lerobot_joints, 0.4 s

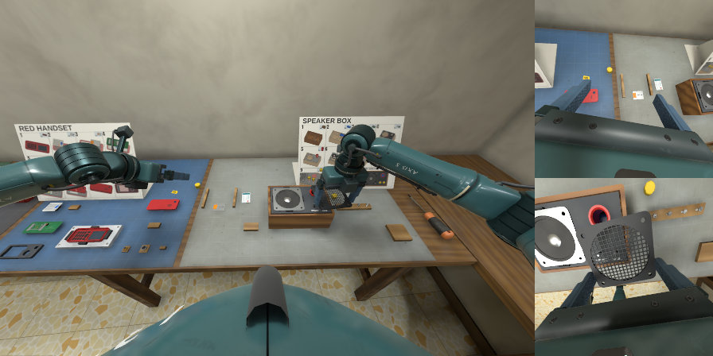R joints 66 44 -69 98 -105 96 44, 472 -208 143, -1 1 -100, 12 -99 -1, 103. L joints 84 77 -93 120 -122 46 42, 509 297 217, 68 -19 -71, -25 -97 2, 110. Torso joints 439. Base. Head 0 43. Camera 112 0 570, 73 0 -68, 0 -100 0
{"right_j1.pos": 66.5, "right_j2.pos": 43.6, "right_j3.pos": -69.3, "right_j4.pos": 98.4, "right_j5.pos": -105.4, "right_j6.pos": 96.2, "right_j7.pos": 43.9, "right_grip.pos": 94, "left_j1.pos": 84.0, "left_j2.pos": 77.0, "left_j3.pos": -92.5, "left_j4.pos": 120.1, "left_j5.pos": -122.5, "left_j6.pos": 45.7, "left_j7.pos": 42.3, "left_grip.pos": 100, "t1.pos": 439.1, "forward.pos": 0.0, "left.pos": 0.0, "turn_left.pos": 0.0, "pan.pos": 0.1, "tilt.pos": 43.0}

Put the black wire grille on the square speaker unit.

{"right_j1.pos": 68.4, "right_j2.pos": 27.2, "right_j3.pos": -71.5, "right_j4.pos": 88.1, "right_j5.pos": -108.5, "right_j6.pos": 97.0, "right_j7.pos": 54.5, "right_grip.pos": 84, "left_j1.pos": 84.0, "left_j2.pos": 77.0, "left_j3.pos": -92.5, "left_j4.pos": 120.0, "left_j5.pos": -122.4, "left_j6.pos": 45.6, "left_j7.pos": 42.2, "left_grip.pos": 100, "t1.pos": 439.1, "forward.pos": 0.0, "left.pos": 0.0, "turn_left.pos": 0.0, "pan.pos": 0.1, "tilt.pos": 43.0}
